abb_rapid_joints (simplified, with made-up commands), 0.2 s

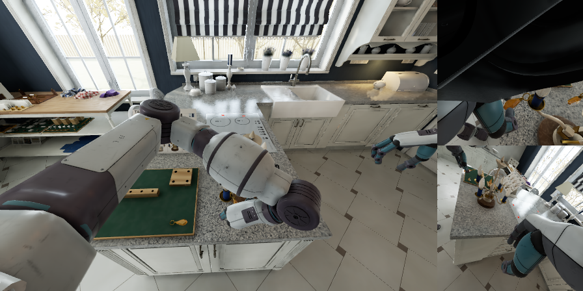R joints 79 70 -62 74 114 -81 -67, 666 -556 279, 0 -1 -100, 38 93 -1, 46, tips 21 25 153, 30 91 154, 6 92 154. L joints 94 13 -104 126 88 -115 -110, 394 8 180, 47 10 -88, 52 -84 18, 11, tips 24 -35 133, 26 -79 135, 9 -56 78. Torso joints 556. Base. Head 13 40. Camera 129 18 697, 75 17 -64, 22 -98 0
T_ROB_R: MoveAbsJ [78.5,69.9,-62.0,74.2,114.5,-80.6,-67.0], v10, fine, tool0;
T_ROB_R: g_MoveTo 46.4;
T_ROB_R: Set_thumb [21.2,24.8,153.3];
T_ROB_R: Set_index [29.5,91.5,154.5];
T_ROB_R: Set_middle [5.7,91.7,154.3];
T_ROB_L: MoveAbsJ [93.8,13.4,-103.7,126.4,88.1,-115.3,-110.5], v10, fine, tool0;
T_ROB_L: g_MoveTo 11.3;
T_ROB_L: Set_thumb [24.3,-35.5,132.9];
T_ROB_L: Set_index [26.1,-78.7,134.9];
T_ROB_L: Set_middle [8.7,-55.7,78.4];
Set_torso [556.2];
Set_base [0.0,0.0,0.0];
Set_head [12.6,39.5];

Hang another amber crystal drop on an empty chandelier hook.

T_ROB_R: MoveAbsJ [78.6,70.0,-62.0,74.4,114.5,-80.5,-66.9], v10, fine, tool0;
T_ROB_R: g_MoveTo 46.3;
T_ROB_R: Set_thumb [21.1,24.9,153.3];
T_ROB_R: Set_index [29.5,90.8,154.7];
T_ROB_L: MoveAbsJ [103.2,3.6,-113.6,126.3,80.6,-112.8,-113.2], v300, fine, tool0;
T_ROB_L: g_MoveTo 0.0;
T_ROB_L: Set_thumb [24.5,-38.7,131.5];
T_ROB_L: Set_index [26.7,-75.4,133.8];
T_ROB_L: Set_middle [8.7,-55.2,79.1];
Set_base [0.0,-0.1,0.0];
Set_head [12.4,39.5];
